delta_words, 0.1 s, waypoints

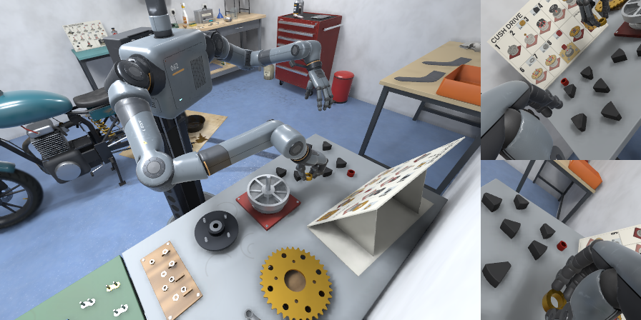R 202 555 545, 4 100 0, 90 -3 43, 20, tips 17 28 123, 25 66 125, 6 63 124, -14 43 56. L 306 483 933, 0 100 0, -36 0 93, 96, tips 17 13 122, 29 -106 123, 6 -107 125, -18 -107 121. Base. Camera 668, -4 66 75, 100 6 0

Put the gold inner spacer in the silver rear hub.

R left 69 up 35 near 13 tipaway 1 ccw 11 close 14t501514496i499491498m500496498r500499501 L right 0 tipaway 0 B500500500
